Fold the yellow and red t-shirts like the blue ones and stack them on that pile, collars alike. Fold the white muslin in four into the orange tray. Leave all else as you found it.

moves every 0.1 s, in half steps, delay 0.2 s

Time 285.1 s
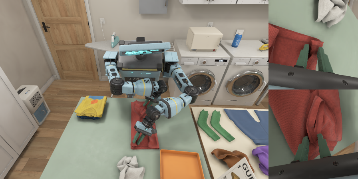C538 R517713463450587500413450500022e468659457 L497715385450574455417444500022e592672447

R510494500499500492500e496490499 L513494500499500484500
R513490500500500487500e493478499 L516490499499500479500
R513488500501500486500e488478499 L517488501500500477500
R508486499499500484500e481472498 L513486500501500476500
R503482500500500480500e467462497 L503484500501498476500
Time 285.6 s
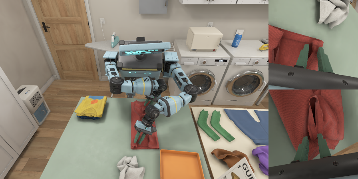C538 R519711463456590500410456500022e468657456 L500714385459579454411454500022e591669447

R497478498500500477500e455466496 L494478501498498476500
R494478498500500474500e446482494 L492478504500500474500
R496478499500500474497 L493478502500500474497
R494478498500500474500 L494476501500500474500
R496484499500500480500 L496484502500500480500
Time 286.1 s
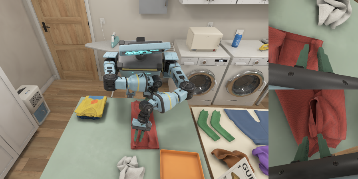C538 R519706463475597500403475500022e458649455 L500709385478586455403475500020e583661445

L497492500
R500498500
hold
hold
hold
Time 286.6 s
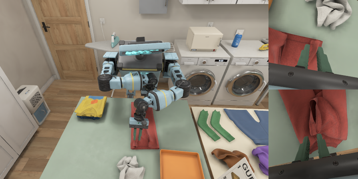C538 R519703463486599500401486500019e450650455 L499706385488588455401486500019e575656445

hold
hold
R484504495501500493497 L487502500499500494497
R467508490499500484494 L473502499500500487494
R457510487500500480500 L464502497499500484500
R459512488499500482500 L465504496498500486500
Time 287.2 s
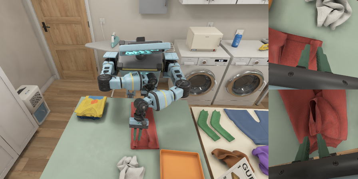C538 R518704462488599500401488500019e448650455 L498706385489588455401487500016e574656445

R461522488499500484500 L469516494499500489500
R467532487501500486500 L471528492500500490500
R481532493500500490500 L482528494
R497522498 L496522495
R508516499500500497500 L505518496
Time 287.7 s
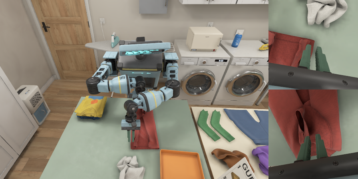C538 R507709459504600500400504500013e428657456 L489710384499589455400499500013e558657446

R511514499 L508516499
R518510499 L516510499
R531504499 L528504499e528490494
R540502501 L537500498e535488494
R540500501 L537500498e535496494
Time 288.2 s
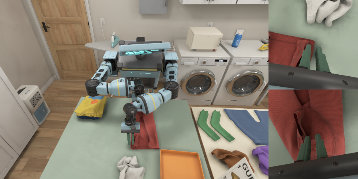C538 R509713458507600500400507500013e428661456 L490714383500589455400500500013e558660446

R538502499 L534502498
R537500498 L533500500
R536500500e534494496 L533500500
R533498500e532492497 L530498500
R520486500 L528486504
